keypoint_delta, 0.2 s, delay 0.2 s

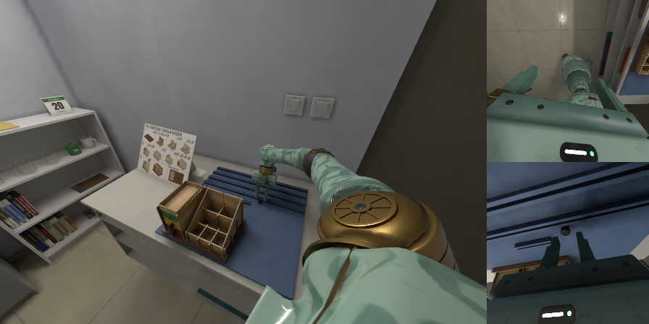R 85 565 563, -16 91 -37, 92 0 -39, 32. L -410 201 -42, 0 100 0, 62 0 78, 110. Base. Head -51 33. Camera 614, 0 54 84, 100 0 0

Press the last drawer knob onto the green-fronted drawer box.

R497520501502500499502499499 L500500500 B500500500
